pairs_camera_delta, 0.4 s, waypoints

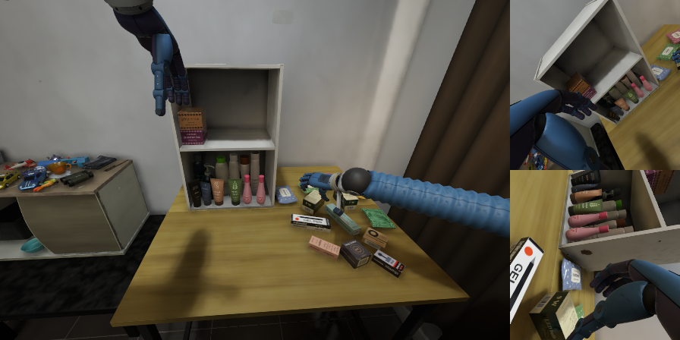R 257 99 795, 17 45 88, -81 -45 39, 83, tips 15 -8 141, 23 90 142, 6 90 142, -10 92 137. L -164 -133 376, -1 89 46, 7 46 -89, 116, tips 15 27 139, 23 -111 142, 6 -111 142, -10 -112 137. Camera 572, 1 -89 -46

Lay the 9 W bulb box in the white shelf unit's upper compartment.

R: position x=-11 y=+11 z=+22 rotation rx=+2.2 ry=-2.0 rz=-2.5 grip=-1 thumb thumb_x=+0 thumb_y=+0 thumb_z=-1 index index_x=+0 index_y=+0 index_z=+0 middle middle_x=+0 middle_y=+1 middle_z=+0 ring ring_x=+0 ring_y=+0 ring_z=+0 | L: position x=+0 y=-1 z=-1 rotation rx=+0.1 ry=+0.0 rz=-0.1
